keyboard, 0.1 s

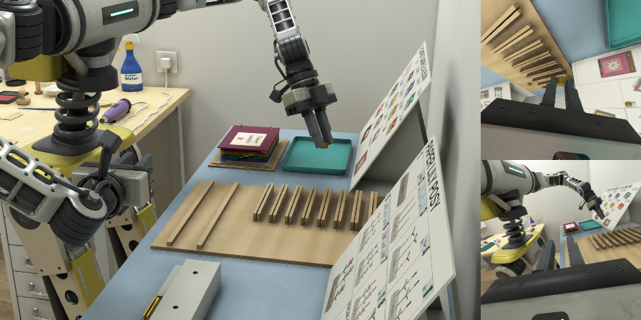R -173 381 978, 23 0 97, 97 0 -23, 24. L 173 473 1317, 30 87 -40, 80 0 60, 17. Base. Camera 585, -1 36 93, 100 1 0

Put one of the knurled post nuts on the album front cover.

L> a8 r1 w23 x17
